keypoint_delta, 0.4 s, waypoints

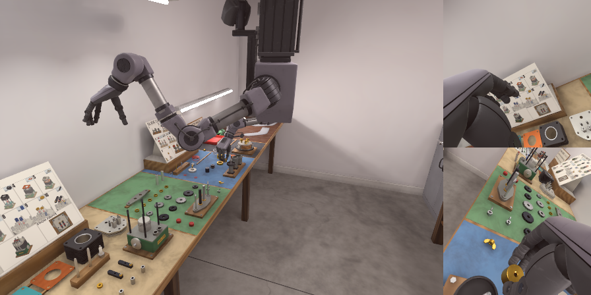R 23 675 1611, 0 100 1, -61 0 -79, 21, tips 15 27 124, 22 62 125, 5 63 125, -12 42 56, -28 40 51. L -401 248 938, 0 100 0, 99 0 -13, 96, tips 15 12 123, 26 -105 124, 5 -106 125, -16 -106 122, -40 -102 103. Base. Camera 1618, 0 35 94, 100 0 0

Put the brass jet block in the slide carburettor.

R551480566476501491526500504t501512497i499493498m500495498r500500500l500500500 L500500500500500500500499500 B500500500
